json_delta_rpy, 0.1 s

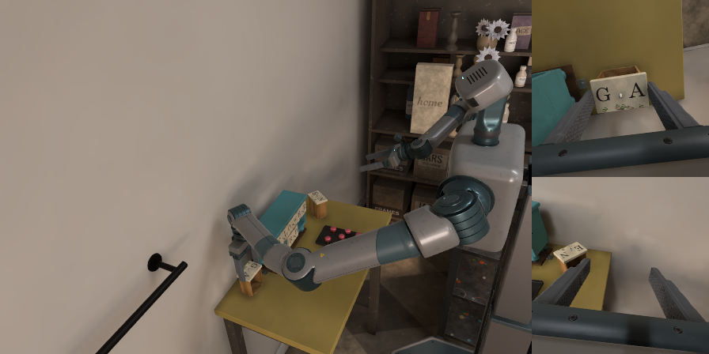R 512 -430 228, 90 0 -44, 0 -100 0, 98. L 743 254 105, 1 0 -100, 5 100 0, 87. Base. Camera 54 1116 1199, 46 -71 -53, -87 -48 -11

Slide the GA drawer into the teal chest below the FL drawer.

{"left": {"position": {"x": -3.4, "y": 0.7, "z": 11.1}, "rotation": {"roll": 0.6, "pitch": -2.7, "yaw": -3.0}, "grip": 0.60}}
